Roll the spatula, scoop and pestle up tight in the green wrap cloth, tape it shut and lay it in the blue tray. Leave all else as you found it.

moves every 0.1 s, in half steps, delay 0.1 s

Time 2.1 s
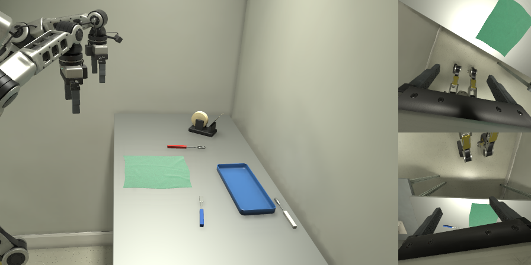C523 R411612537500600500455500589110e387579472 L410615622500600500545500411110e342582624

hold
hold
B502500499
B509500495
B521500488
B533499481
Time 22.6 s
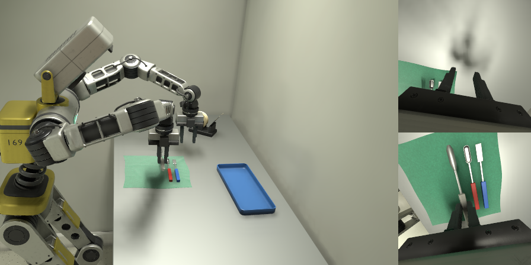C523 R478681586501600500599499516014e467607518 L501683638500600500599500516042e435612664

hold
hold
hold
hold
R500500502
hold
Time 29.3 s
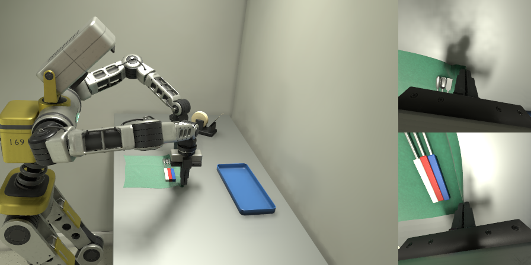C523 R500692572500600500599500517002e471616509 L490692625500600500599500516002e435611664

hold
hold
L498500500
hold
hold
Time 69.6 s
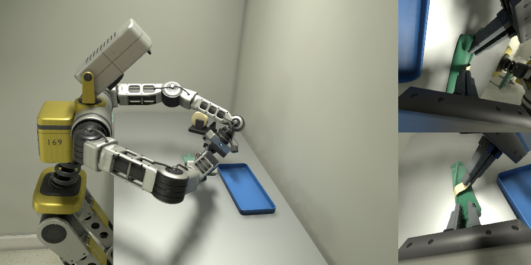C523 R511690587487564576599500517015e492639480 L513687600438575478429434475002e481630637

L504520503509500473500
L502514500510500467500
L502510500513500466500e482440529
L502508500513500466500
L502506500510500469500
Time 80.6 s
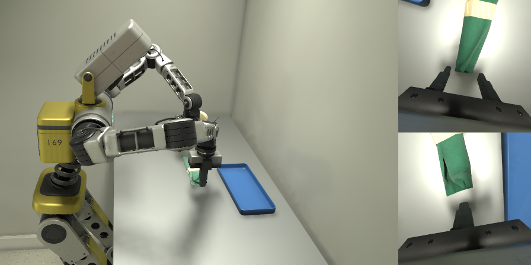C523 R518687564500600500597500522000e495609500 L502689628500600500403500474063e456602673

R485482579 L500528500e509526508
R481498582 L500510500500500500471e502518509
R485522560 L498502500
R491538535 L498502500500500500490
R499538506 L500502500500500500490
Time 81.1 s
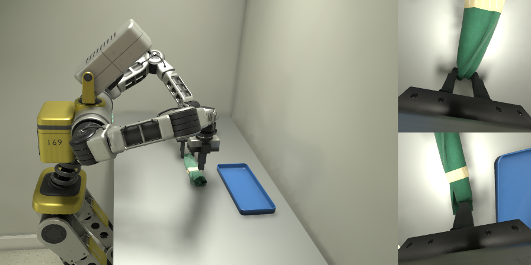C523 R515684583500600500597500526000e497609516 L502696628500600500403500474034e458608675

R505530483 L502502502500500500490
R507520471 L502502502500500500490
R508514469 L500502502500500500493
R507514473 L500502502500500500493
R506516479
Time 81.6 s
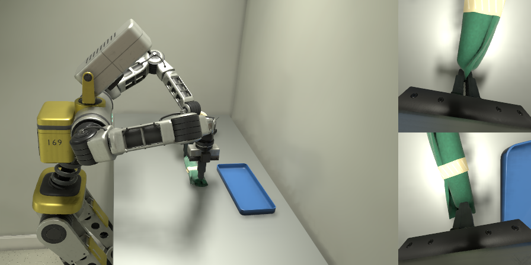C523 R516691579500600500597500526000e498612513 L502696628500600500403500474006e458608675

R505516483 L498500502500500500495
R506514481
R507510475 L500502500
R508504469
R511500465
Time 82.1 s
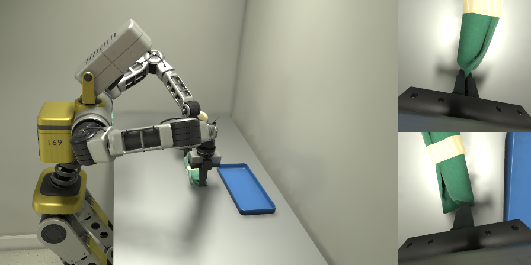C523 R518695573500600500597500526000e499614509 L501696629500600500403500474004e457608675

R511498465
R506498479
hold
R500500500
hold
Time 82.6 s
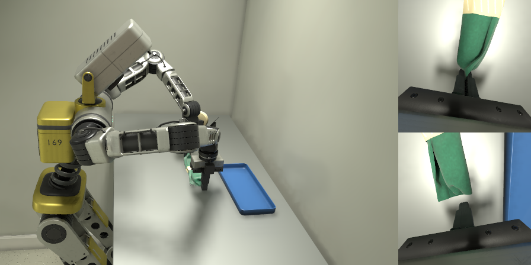C523 R519694567500600500597500526000e497614503 L501696629500600500403500474004e457608675

R494500499
R471498491e492486486
R445498480e486478477
R432498483
R431498497
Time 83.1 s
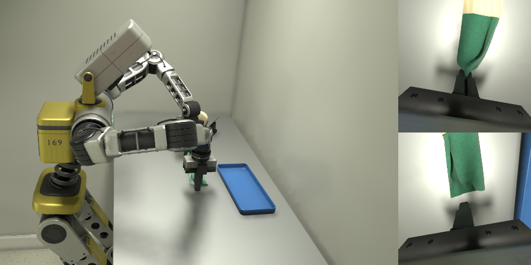C523 R511694564500600500597500526000e496611500 L501696629500600500403500474004e457608675

R447500521
R466502538
R493502539
R515500531
R527496519
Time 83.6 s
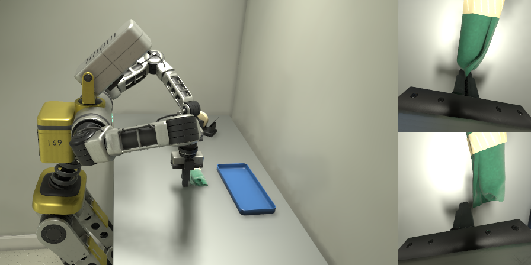C523 R502694571500600500597500526000e496610504 L501696629500600500403500474004e457608675

R530494512
R529492507
R523490506
R523494506
R523500506
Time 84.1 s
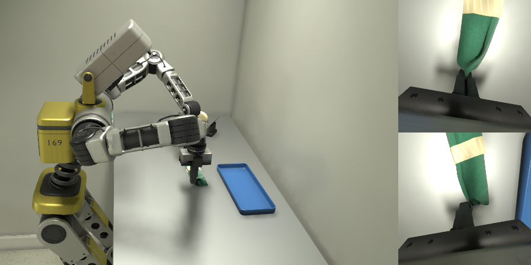C523 R510692574500600500597500526000e497611508 L501696629500600500403500474004e457608675

R519506506
R513510505
R510516502
R506518501
hold
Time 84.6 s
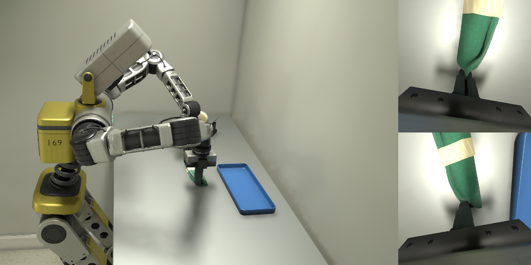C523 R513695575500600500597500526000e498613509 L501696629500600500403500474004e457608675

R500500500
R500486500
R500468500500500500530e493478497
R506454501
R512454502500500500540
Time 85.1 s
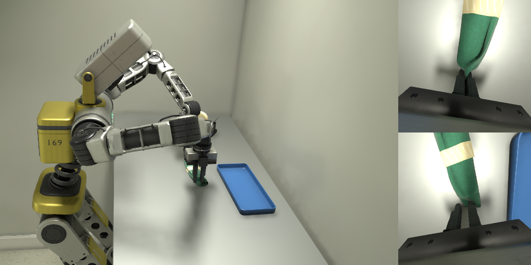C523 R514689575500600500597500526030e497610509 L501696629500600500403500474004e457608675

R514466503500500500540
R510480502
hold
hold
hold
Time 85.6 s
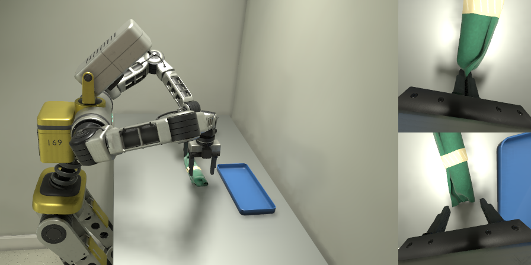C523 R516684575500600500597500526070e497609509 L501696629500600500403500474004e457608675

hold
R502504502500500500518
R503510505
R503524505
R502538502
R500548500
R500548500
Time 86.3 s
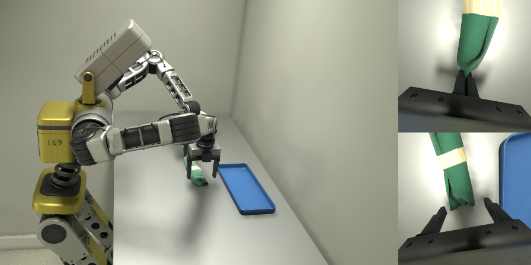C523 R516690576500600500597500526088e498613511 L501696629500600500403500474004e457608675

R500532500
R500512500500500500470
R502502500
R502502500500500500460
R502504500
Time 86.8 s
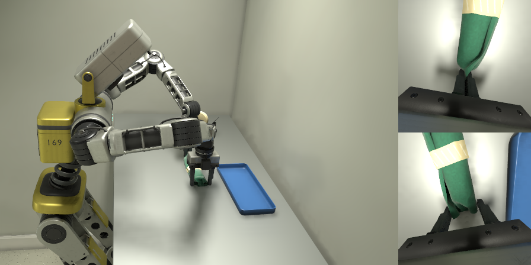C523 R517696576500600500597500526043e499615511 L501696629500600500403500474004e457608675

R498502498500500500490
R500502498500500500490
R502502498500500500490
R503502496500500500490
R500502498500500500495
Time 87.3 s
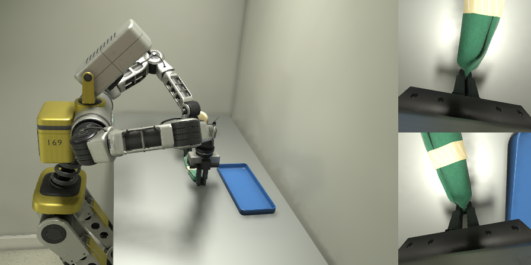C523 R517696576500600500597500526011e499615511 L501696629500600500403500474004e457608675

R498502498500500500495
hold
hold
R500464498498498500500 L502462500500498500500
R507426495500496500490e486460489 L507426497
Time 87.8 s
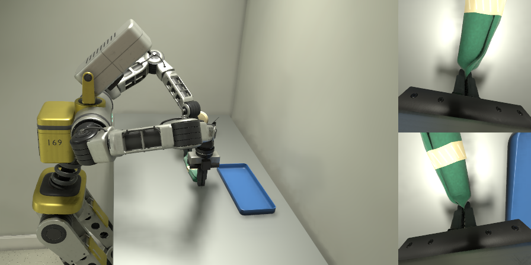C523 R517696576500600500597500526004e499615511 L501696629500600500403500474004e457608675

R528424481501498496500 L530424483501498496500
R553448465501502494500 L555448466503500494500
R574476455503502493500 L576476453503502493500
R581492448504502491500 L583494450502502490500
R581500446502502488500 L587498449502502488500
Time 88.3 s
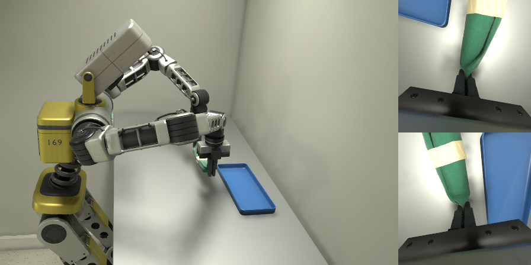C523 R529681568505600502596495527004e496610502 L515681621505600501404505474004e463604665

R581500448502502488500 L587500449502502488500
R583500448502502490500 L587502447502502488500
R583500448502502490500 L587502447502502488500
R581500448502504488500 L587500449502504488500
R576500451502504488500 L582500452502504488500
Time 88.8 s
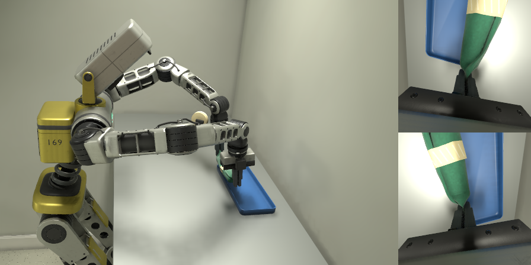C523 R552681553514599504596485524004e496615498 L538681606514599503404514476004e476611644

R546500470 L550500471
R516498491 L518500491501500496500
hold
hold
L500502500
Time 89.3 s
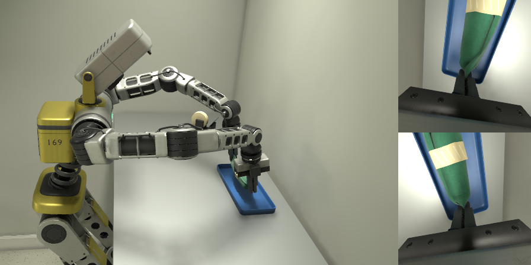C523 R560681548518598504595481523004e497616498 L547681601518598504405519477004e478614638

hold
hold
hold
hold
R496528497 L496530497
R493556495e501514494 L493558497
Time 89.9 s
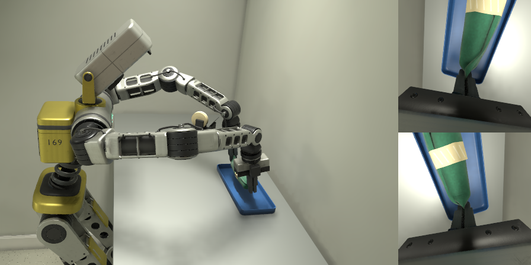C523 R560681548519598504595481523004e497616498 L547681601518598504405519477004e478614638

R494562497 L494562497
R498546500 L498546500
R498524500 L498524500
R500506500500498498519 L500506500500500498518
R500496500 L500496500
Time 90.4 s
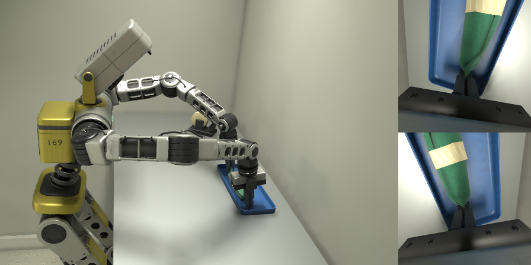C523 R559693547519598504595481523022e498620498 L546694601519598504405519477010e479620638

R498494500500500500514 L500492500500500500526
R500484500 L500486500
R500470500 L500472500
R500446500 L500446500
R500430500 L500428500
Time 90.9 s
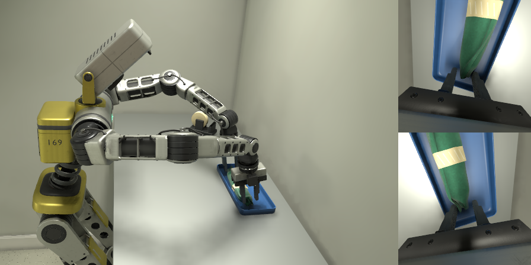C523 R559686547519598504595481523036e497617497 L546686601519598504405519477036e478616638

R500450500 L498450500
L500484500
hold
hold
hold
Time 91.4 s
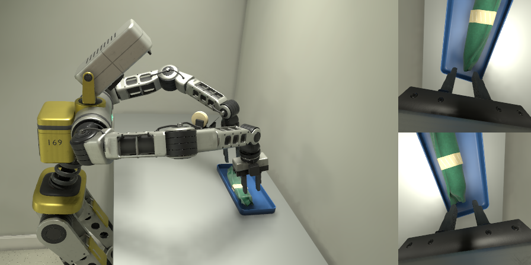C523 R559680547519598504595481523036e496615497 L546680601519598504405519477036e477613638

hold
R500500500
R496494499500500500540 L496494499500500500540
R483464491500500500540 L482466501500500500540
R469436480500500500540 L465436504500500500540
R456436461500500500534 L443436514500500500536e464438540
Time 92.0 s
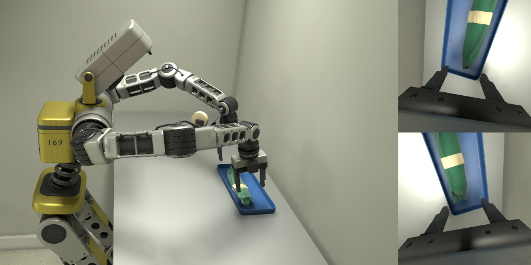C523 R556673545519598504595481524094e493611493 L542673601519598504405519477085e475608641

R447454445 L426452525
R445462437 L421462530
R445464435e450486432 L421464532
R445466435e447490435 L421466532
R448468439 L425468531
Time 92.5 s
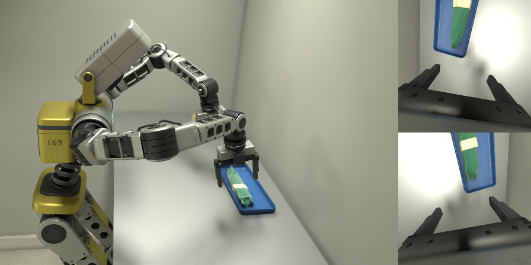C523 R542662530519598505595480524110e483607477 L523662608519598504405520477110e464596654

R467480461 L454482518
L485494505
L500502502
hold
hold
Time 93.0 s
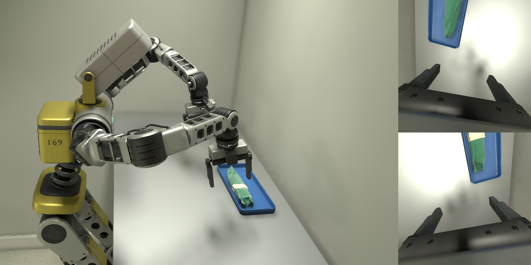C523 R537659524519598504595481524110e476608469 L515659611519598504405519477110e457591661

hold
hold
hold
hold
hold
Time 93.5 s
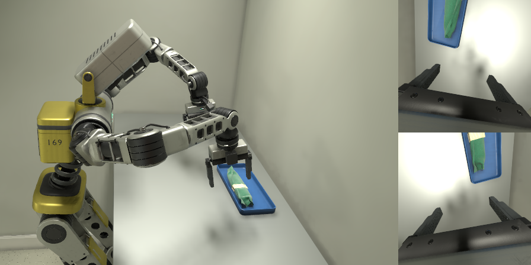C523 R537659524519598504595481524110e476607469 L515659611519598504405519477110e457592661

hold
hold
hold
hold
hold
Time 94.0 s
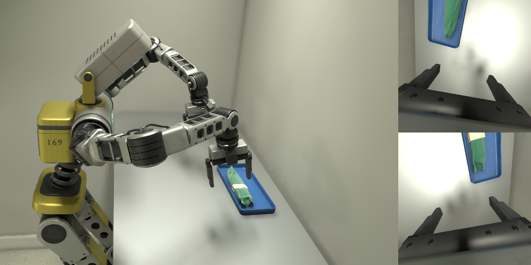C523 R537659524519598504595481524110e476607469 L515659611519598504405519477110e457592661

done
